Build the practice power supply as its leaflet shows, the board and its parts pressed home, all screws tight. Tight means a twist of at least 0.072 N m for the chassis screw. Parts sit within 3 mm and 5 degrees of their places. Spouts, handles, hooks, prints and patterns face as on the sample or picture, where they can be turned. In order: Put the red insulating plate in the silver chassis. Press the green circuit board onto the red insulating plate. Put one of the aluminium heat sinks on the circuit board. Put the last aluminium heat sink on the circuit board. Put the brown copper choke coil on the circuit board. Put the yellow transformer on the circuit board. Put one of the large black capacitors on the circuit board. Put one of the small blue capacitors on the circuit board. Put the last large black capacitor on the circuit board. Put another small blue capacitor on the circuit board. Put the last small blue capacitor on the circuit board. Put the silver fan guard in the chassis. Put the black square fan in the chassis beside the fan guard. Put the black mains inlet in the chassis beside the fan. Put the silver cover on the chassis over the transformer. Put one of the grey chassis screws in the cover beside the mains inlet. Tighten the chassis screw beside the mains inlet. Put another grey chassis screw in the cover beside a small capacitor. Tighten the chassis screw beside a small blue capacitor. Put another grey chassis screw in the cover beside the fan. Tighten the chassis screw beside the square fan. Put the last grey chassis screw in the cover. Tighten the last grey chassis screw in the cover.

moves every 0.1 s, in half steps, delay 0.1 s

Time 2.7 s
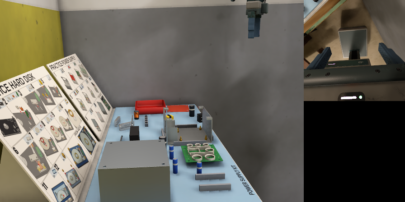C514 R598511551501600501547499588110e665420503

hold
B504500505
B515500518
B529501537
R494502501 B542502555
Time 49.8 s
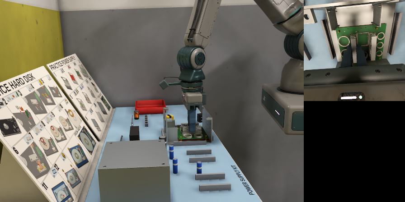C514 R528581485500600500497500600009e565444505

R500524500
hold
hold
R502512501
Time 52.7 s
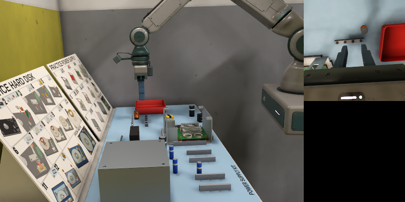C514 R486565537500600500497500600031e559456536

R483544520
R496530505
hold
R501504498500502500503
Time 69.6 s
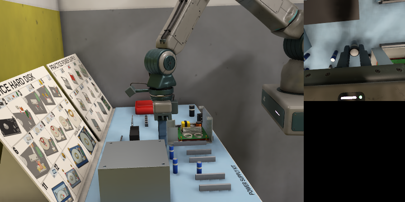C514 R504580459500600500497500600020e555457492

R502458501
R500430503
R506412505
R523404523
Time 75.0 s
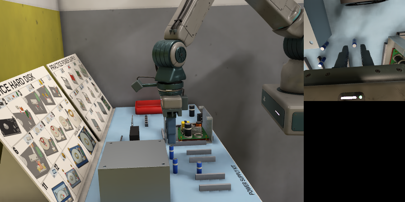C514 R509574445500600500497500600027e558454487

R500530500
R500534500
R500528500
R502516501
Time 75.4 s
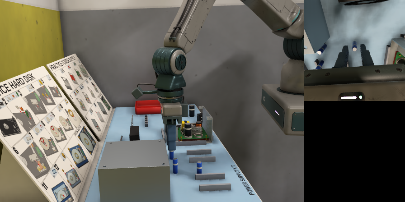C514 R509579445500600500497500600027e557457486

hold
hold
R499498502500500500473
hold
R500500500
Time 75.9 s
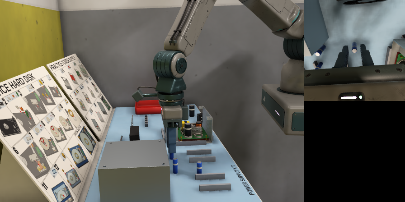C514 R509580445500600500497500600027e556458485

hold
hold
hold
hold
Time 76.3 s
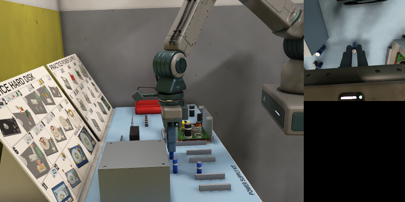C514 R509580445500600500497500600011e556458485

hold
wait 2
R500480500
R500460503
R506438519
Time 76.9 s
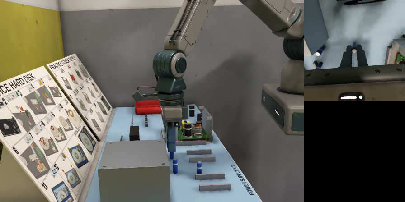C514 R509579445500600500497500600011e557457485

R510430543
R516436572
R524452598
R527470613
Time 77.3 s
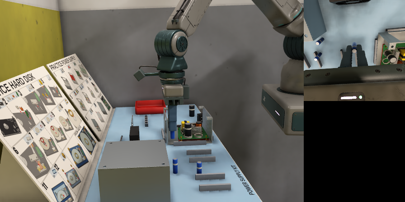C514 R511566454499600500497500600011e563448493

R529482617
R529490617
R527494616
R527504616e524482561
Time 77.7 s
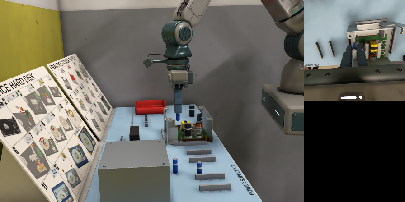C514 R517561477499600500497500600011e572439506

R526518608
R519542574
R508560536
R502558511
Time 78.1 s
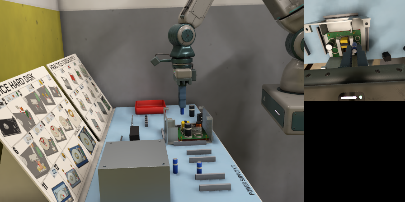C514 R523565499499600500497500600011e574437516

R499540502
R500518500
hold
R500500500
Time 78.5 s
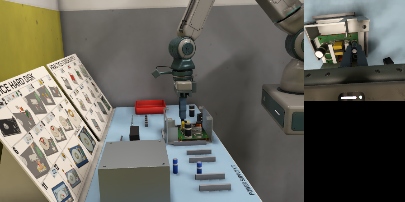C514 R523574500500600500497500600011e568442516

hold
R500500500
R500504500
R500506500
R500508500
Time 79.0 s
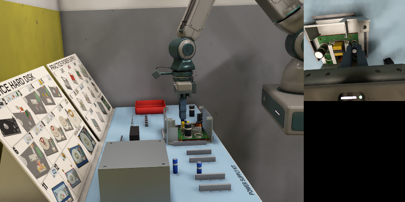C514 R523575500500600500497500600011e568442516

R500510500
R500514500
R500518500
R500520500
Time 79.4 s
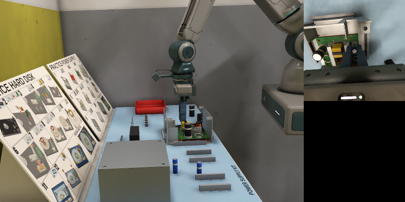C514 R523577500500600500497500600011e567443515

R500522500
R500524500
R500522500
R500512500
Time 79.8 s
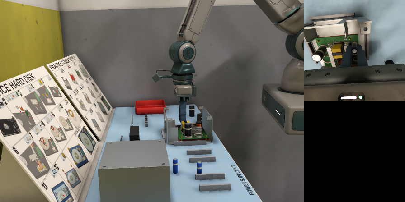C514 R523577500499600500497500600011e566443515

R500502500
hold
R500500500
hold
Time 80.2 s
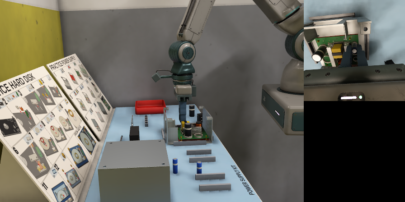C514 R523577500499600500497500600011e566443515

hold
R501500498500500500510
R501500498500500500507
hold
hold
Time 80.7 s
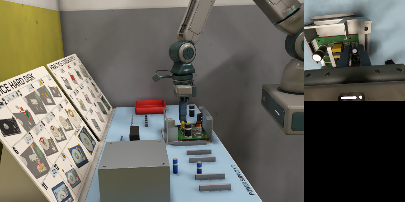C514 R523577500499600500497500600018e566443515

R500490503
R501470506
R506456525
R518454559
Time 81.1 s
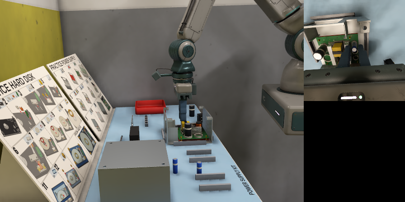C514 R523575500500600500497500600018e568442516

R528464592498500499505
R535476612
R535486622500502500509
R534490624
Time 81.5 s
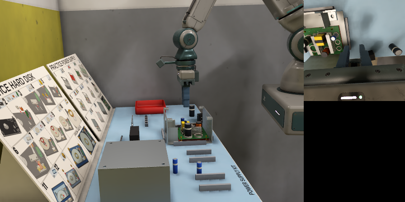C514 R528567517500600500497500600023e578436525

R536498615501500498505
R531512601
R520524573500500500505
R510532540
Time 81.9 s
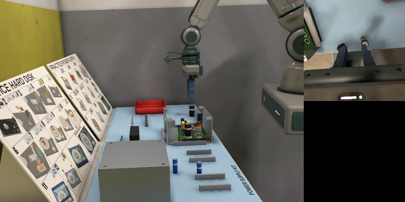C514 R536567541500600500497500600032e585435536

R505528514
hold
hold
R500500500
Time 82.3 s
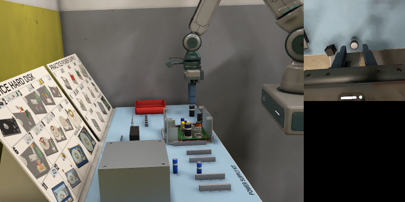C514 R537572546500600500497500600037e583438540

hold
R498510499
R498526499503500500500
R499536502
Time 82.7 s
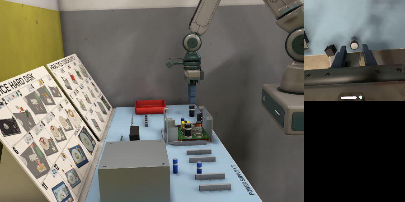C514 R537573546500600500497500600037e582438540

R498538499
R500526500
R500512500500498500500
hold
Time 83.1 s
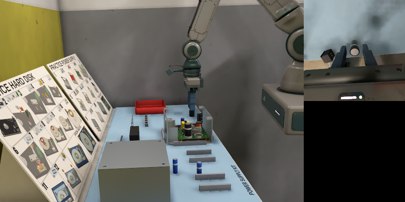C514 R537580545500600501497499600037e576442540

hold
hold
R500500500500500500464
hold
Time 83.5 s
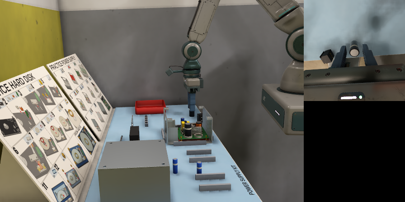C514 R537580546500600501497499600035e576442540

hold
hold
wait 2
R500482500
R501460496e534478498
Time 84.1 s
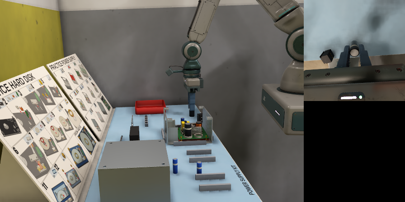C514 R537580546500600501497499600020e576442540

R500438477
R498428453
R496432422
R496446396
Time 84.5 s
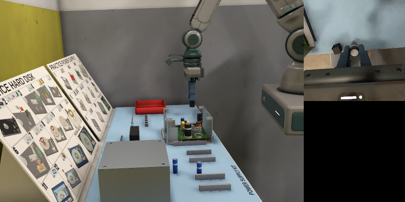C514 R536567539500600501497499600020e584436536

R495460384
R495468381
R496474379
R495476378497500500500
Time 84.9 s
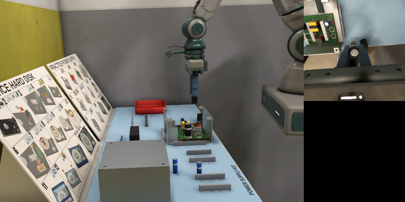C514 R535558515500600501497499600020e589430523

R495484378
R493494380
R495520388
R495546404
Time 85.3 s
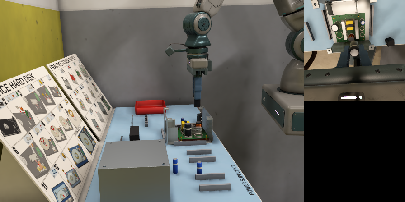C514 R534556490500600501497499600020e587430513

R497568440
R498576476
R500562497
R499542502
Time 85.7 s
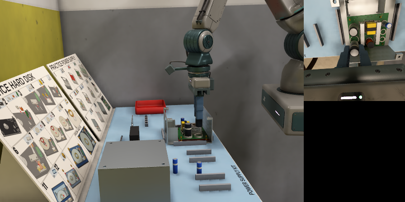C514 R533570479500600500497500600020e575436505

R502520501
hold
hold
R500500500
hold
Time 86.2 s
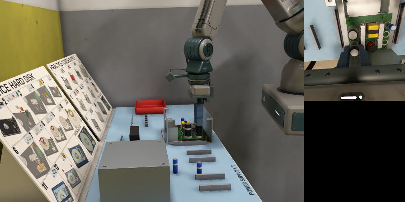C514 R533574479500600500497500600020e571439504

R500502500
R500504500
R500508500
R500512500e489508502
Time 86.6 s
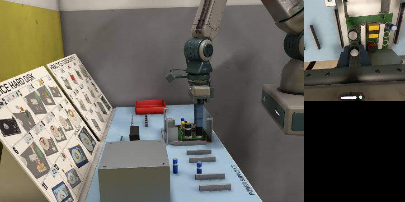C514 R533575479500600500497500600020e571440503

R500516500e486510502
R499518502
R500518500
R502522501
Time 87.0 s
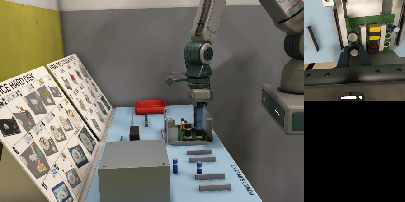C514 R533577479500600500497500600020e569441504

R502524501
R502522501
R502512501501500498500
R502502501
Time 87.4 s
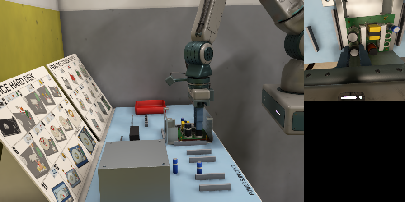C514 R533577479500600500497500600020e568441503

R502500501
hold
hold
R502500501500500500510
R502500501500500500507
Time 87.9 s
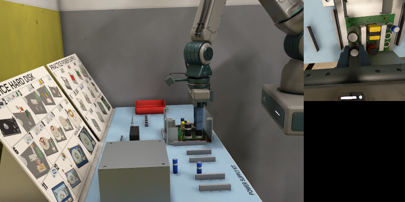C514 R533577479500600500496500600020e569441503

hold
hold
R500488500
R500466500
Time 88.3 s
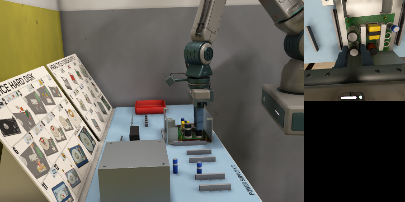C514 R533577479500600500496500600027e569441503

R495444486
R485430466
R472440434
R459470401
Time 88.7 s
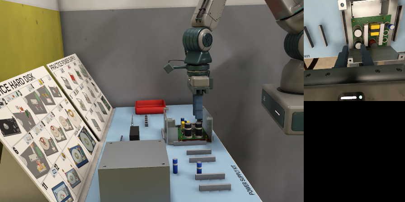C514 R531565475500600500497500600027e575437505

R452496381
R447508375
R449510376
R449512376
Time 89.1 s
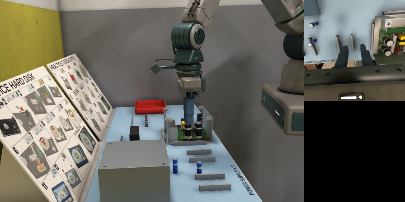C514 R521563450500600501497499600027e569442494

R451518383499502502500e455564436
R457530397
R472540428
R486542462
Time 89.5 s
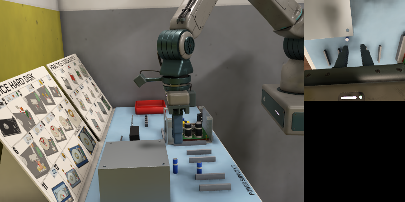C514 R511568427500600501498499600027e560455480

R494530488
R497514500
hold
hold
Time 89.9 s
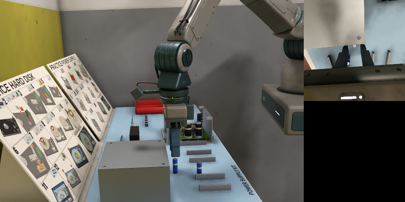C514 R510574424500600500498500600027e557461476

hold
hold
R500514500
R499530502
R499534502500498500500
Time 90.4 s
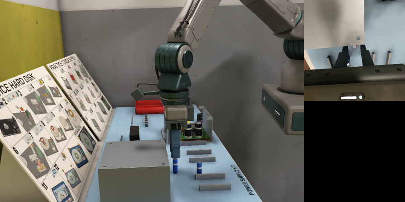C514 R510576425499600500498500600027e557461476

R500528500
R503516500
hold
hold
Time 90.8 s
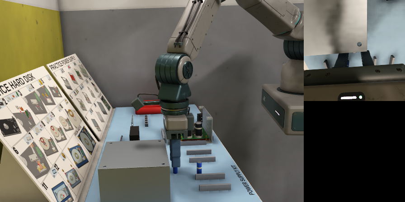C514 R510580425499600500497500600027e555465475

R500498500500500500473
hold
hold
hold
hold
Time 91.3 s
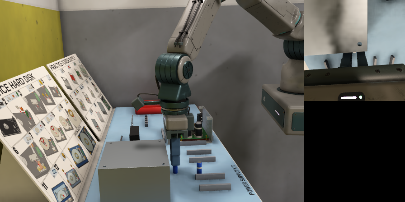C514 R510580425499600500497500600011e555465474

hold
R500480503
R501460508
R508446536
R516448568
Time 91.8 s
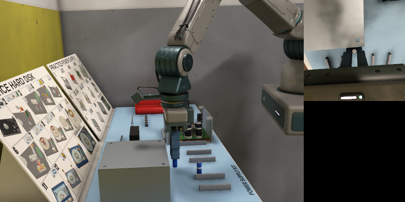C514 R510575426499600500497500600011e557462476

R522458597
R527470613
R529480620
R530484623
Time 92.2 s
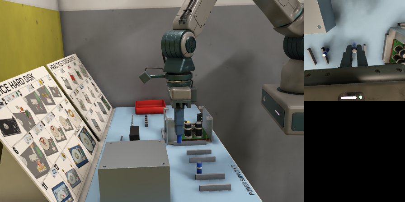C514 R515567446499600500497500600011e563450488

R530486623e532460574
R528486622
R529486620
R529486620
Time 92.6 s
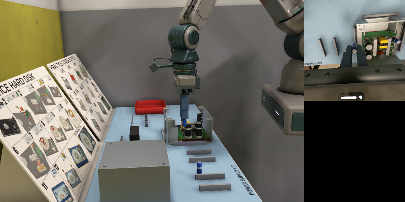C514 R521564472499600500497500600011e570440503

R529494620501502498500
R527508613
R520532586
R513552552500500500500
